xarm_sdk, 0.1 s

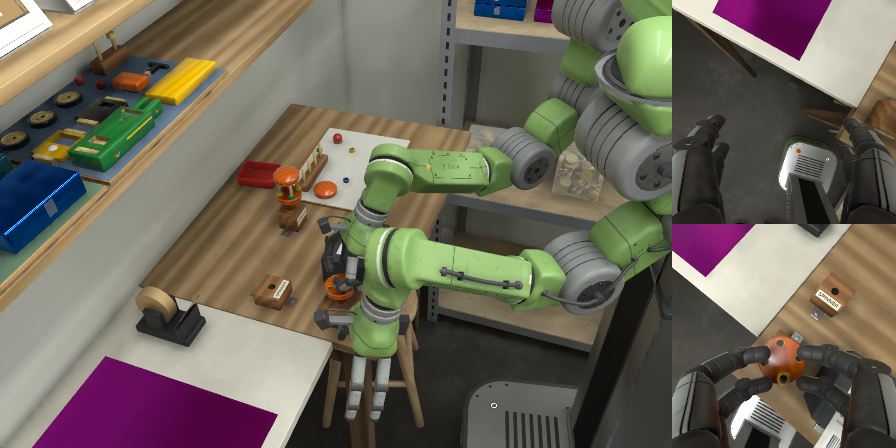R 503 110 106, 37 20 -91, 48 -88 0, 25, tips 18 -20 130, 18 21 131, -18 20 131, -18 -20 131. L 431 343 150, 25 7 -97, 26 -96 0, 126, tips 18 74 147, 18 -74 147, -18 -74 147, -18 74 147. Base. Camera 304 907 979, 18 -73 -66, -98 -18 -7
right.set_servo_cartesian([503.2, 109.8, 106.1, 179.9, -24.8, 28.5])
right.set_gripper_position(168)
right.move_thumb(18.4, -20.3, 130.3)
right.move_index(18.4, 20.6, 130.7)
right.move_middle(-18.4, 20.3, 130.8)
right.move_ring(-18.4, -20.4, 130.7)
left.set_servo_cartesian([430.6, 342.9, 150.5, -180.0, -14.9, 15.3])
left.set_gripper_position(850)
left.move_thumb(18.4, 74.0, 146.6)
left.move_index(18.4, -74.1, 146.5)
left.move_middle(-18.4, -74.1, 146.5)
left.move_ring(-18.4, 74.1, 146.5)
base.move(0.0, 0.0, 0.0)

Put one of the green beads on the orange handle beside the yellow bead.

right.set_servo_cartesian([505.8, 98.9, 121.4, 179.9, -24.8, 27.0])
right.set_gripper_position(166)
right.move_thumb(18.4, -20.5, 130.7)
right.move_index(18.4, 19.8, 131.0)
right.move_middle(-18.4, 20.4, 130.7)
right.move_ring(-18.4, -20.5, 130.7)
left.set_servo_cartesian([430.7, 342.9, 150.5, -179.9, -14.9, 15.3])
base.move(0.1, 0.0, 0.0)
